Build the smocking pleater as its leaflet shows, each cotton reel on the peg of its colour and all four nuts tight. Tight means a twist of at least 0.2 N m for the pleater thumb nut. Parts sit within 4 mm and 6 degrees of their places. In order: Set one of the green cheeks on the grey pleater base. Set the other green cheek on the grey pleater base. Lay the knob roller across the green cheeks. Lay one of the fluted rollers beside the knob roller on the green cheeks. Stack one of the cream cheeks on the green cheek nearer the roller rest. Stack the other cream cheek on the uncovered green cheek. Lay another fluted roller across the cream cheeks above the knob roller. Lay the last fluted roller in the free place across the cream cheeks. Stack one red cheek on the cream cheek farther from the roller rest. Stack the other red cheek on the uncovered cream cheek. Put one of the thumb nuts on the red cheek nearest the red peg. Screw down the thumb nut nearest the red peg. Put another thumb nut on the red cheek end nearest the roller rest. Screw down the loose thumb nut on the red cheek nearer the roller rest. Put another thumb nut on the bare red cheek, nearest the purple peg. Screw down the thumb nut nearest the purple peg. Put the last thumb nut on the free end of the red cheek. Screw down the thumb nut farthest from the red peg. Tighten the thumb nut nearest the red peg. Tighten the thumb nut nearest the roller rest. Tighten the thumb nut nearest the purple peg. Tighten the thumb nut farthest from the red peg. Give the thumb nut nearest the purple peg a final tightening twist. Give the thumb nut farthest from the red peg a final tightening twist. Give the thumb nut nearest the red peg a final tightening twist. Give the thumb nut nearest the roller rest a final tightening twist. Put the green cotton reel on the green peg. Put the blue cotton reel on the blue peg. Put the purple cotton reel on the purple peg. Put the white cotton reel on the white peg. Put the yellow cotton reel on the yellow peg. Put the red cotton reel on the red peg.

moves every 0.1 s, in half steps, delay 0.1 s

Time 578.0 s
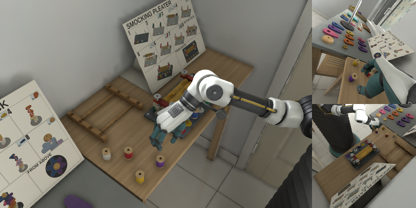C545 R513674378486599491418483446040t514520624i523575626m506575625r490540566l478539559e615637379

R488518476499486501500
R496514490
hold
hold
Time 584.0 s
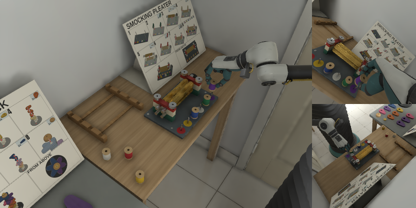C545 R560670450485598510418483554019t516529624i524562626m506564625r490543556l478542551e667628424

R508524511
R501512501
R499504499
hold
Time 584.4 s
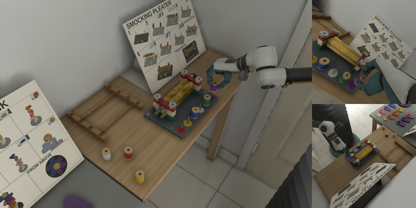C545 R562674453486598510420483558019t516529624i524562626m506564625r490543556l478542551e668628424

hold
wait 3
R496498499
hold
R497498497
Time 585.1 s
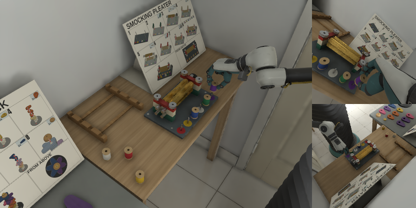C545 R562674453486598510420483558019t516529624i524562626m506564625r490543556l478542551e668628423

hold
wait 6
R499502496
R500506494
R500508494
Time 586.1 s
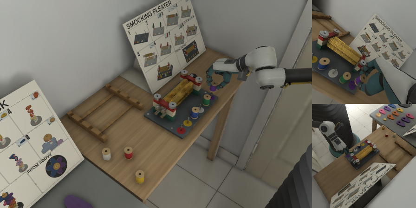C545 R562675452486599510420483558019t516529624i524562626m506564625r490543556l478542551e668629423

R500508497
R499510499
R499510499
R499510499
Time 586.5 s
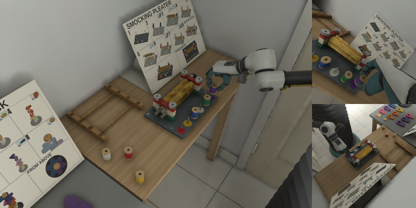C545 R562677452486598510420483558019t516529624i524562626m506564625r490543556l478542551e668630421

R500508497
R500508497
R499508499
R499508499
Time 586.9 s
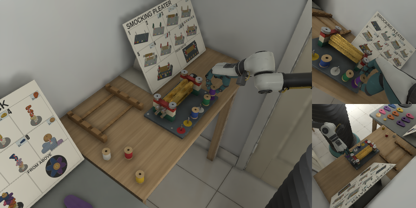C545 R562679452486599510420483558019t516529624i524562626m506564625r490543556l478542551e667631420

R499508499
R499508499
R499508499
R500510497
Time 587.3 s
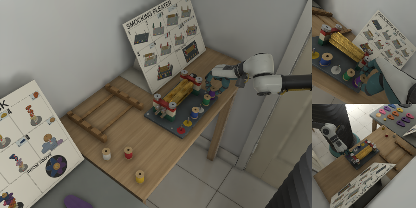C545 R562681452486599510420483558019t516529624i524562626m506564625r490543556l478542551e667632418

R500508497
R499508499
R499506499
hold
